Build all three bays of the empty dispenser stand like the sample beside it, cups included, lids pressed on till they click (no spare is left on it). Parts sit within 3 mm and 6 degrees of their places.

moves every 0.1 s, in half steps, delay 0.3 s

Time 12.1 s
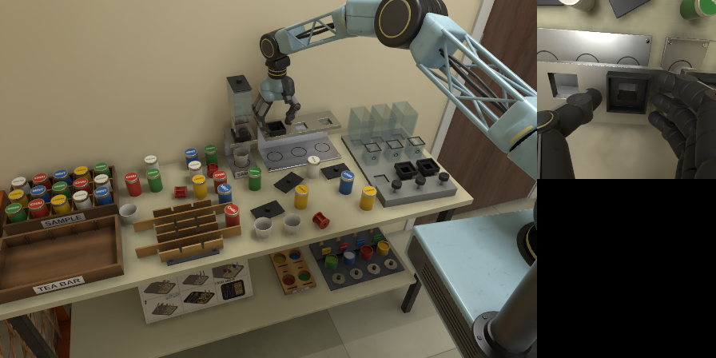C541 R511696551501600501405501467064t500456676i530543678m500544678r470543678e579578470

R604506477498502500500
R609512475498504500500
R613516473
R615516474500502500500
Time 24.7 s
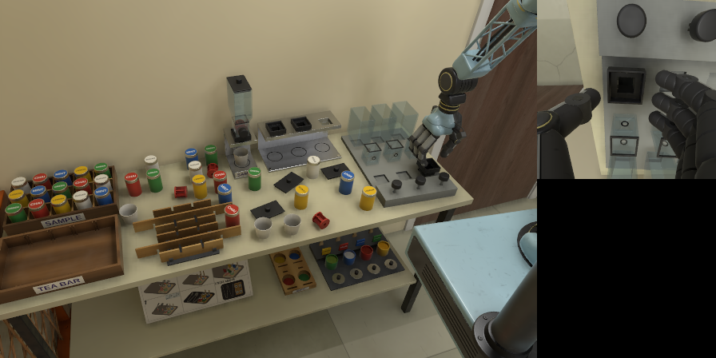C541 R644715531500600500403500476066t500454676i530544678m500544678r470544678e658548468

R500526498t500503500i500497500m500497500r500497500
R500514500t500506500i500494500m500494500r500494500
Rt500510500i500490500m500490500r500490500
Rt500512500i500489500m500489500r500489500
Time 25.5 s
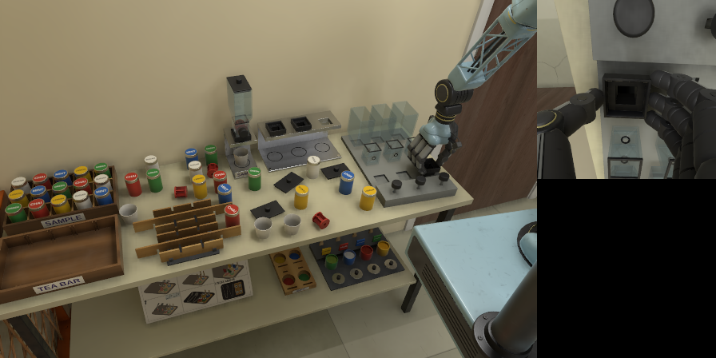C541 R644724531500600500403500477054t500459677i530537679m500537679r470537679e658555472

R500494500t500511498i500494499m500493499r500494499
R500476500i500493499r500493499
R496456500
R486440503
R469434507
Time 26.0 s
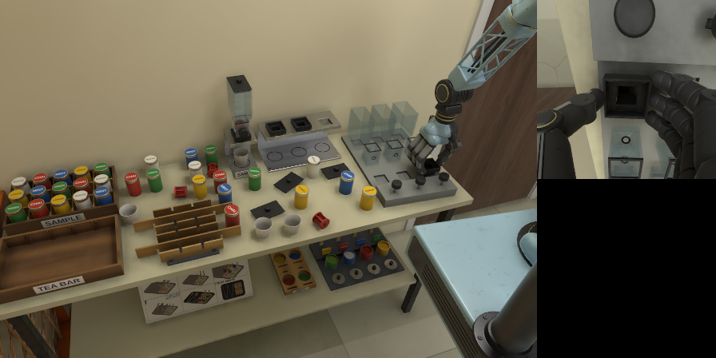C541 R644723531500600500403500477053t500461676i530538678m500538678r470538678e658555472

R448436516500498500500
R428444520
R416454523498498500500
R405458528
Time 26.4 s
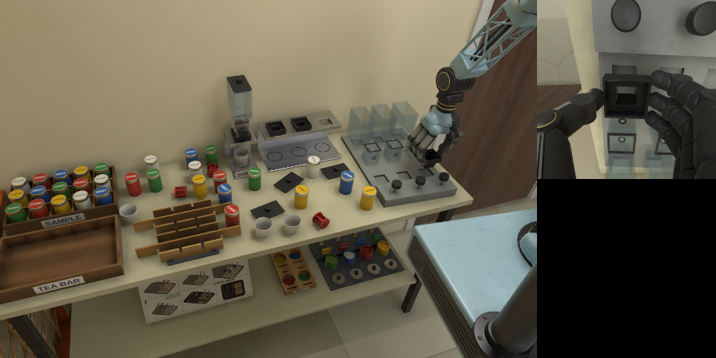C541 R641712532500600500403500477053t500461676i530537678m500537678r470537678e657547468

R397464529500498500500
R391468531502496500500
R389470529
R391472531500498500500
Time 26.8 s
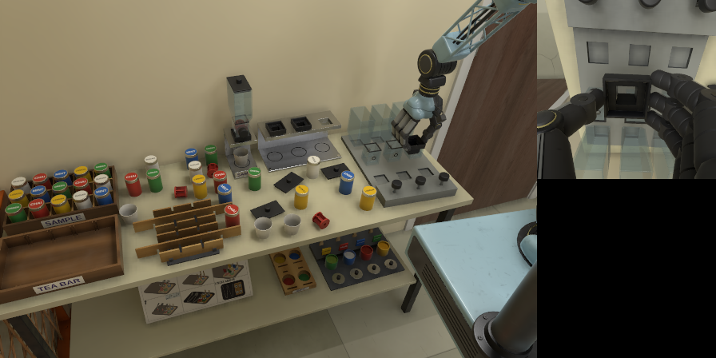C541 R624701537500600500403500475053t500461676i530537678m500537678r470537678e647542466

R389472533500498500500
R389472533500498500500
R389470533502496500500
R390474537
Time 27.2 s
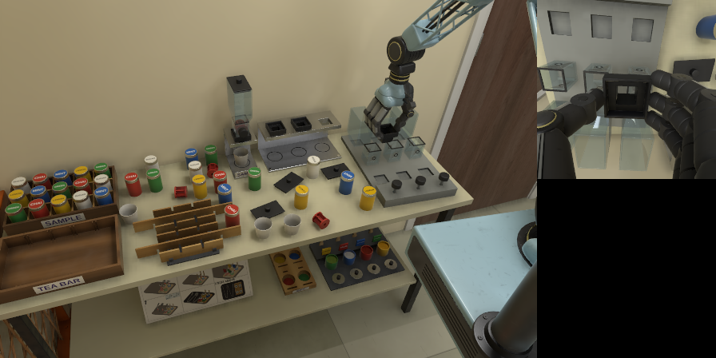C541 R601695543500600500404500474053t500461676i530537678m500537678r470537678e634543468

R392480543
R397488551500498500500
R409498558500496500500
R427508560502496500500
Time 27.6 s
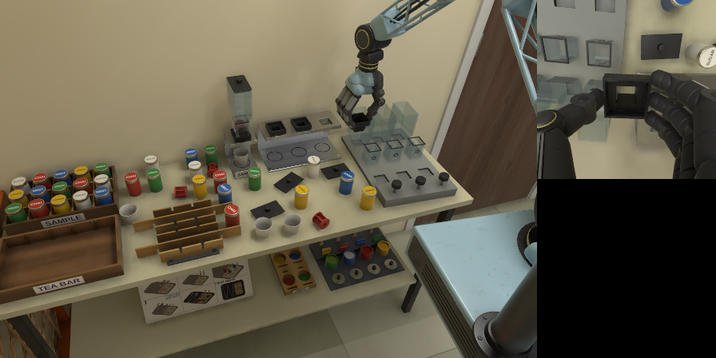C541 R578689550500600501404500472053t500461676i530537678m500537678r470537678e621548470

R456514550
R479514534
R494508518
hold
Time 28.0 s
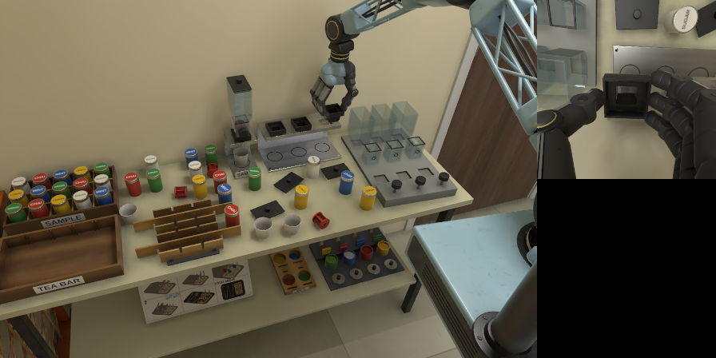C541 R558688562501600500405501470053t500461676i530537678m500537678r470537678e609561475

hold
hold
hold
R500506498502500502500
